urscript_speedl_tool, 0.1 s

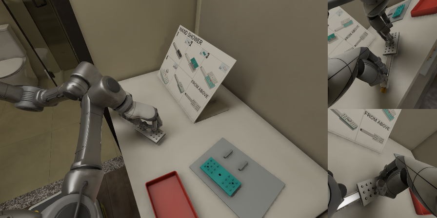R -85 516 417, 0 100 0, 100 0 2, 21, tips 15 32 135, 26 69 136, 7 69 136, -11 43 71. L -197 532 502, 0 100 0, -100 0 4, 2, tips 17 -42 134, 26 -61 135, 7 -60 135, -11 -43 71. Base. Camera 565, -4 71 71, 100 5 0

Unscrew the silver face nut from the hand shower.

speedl(in_tool([0.000, 0.000, 0.000, 0.00, 0.01, -0.43]), a=5) # right
rq_move(244) # right
set_thumb([0.005, 0.031, -0.006]) # right
set_index([0.001, -0.013, -0.004]) # right
set_middle([0.000, -0.010, -0.003]) # right
set_ring([0.000, 0.000, -0.015]) # right
speedl(in_tool([0.000, 0.000, 0.000, 0.00, 0.00, 0.00]), a=5) # left
rq_move(242) # left
set_thumb([0.000, 0.000, 0.000]) # left
set_index([0.000, 0.000, 0.000]) # left
set_middle([0.000, 0.000, 0.000]) # left
set_ring([0.000, 0.000, 0.000]) # left
set_base([0.000, 0.000, 0.00])
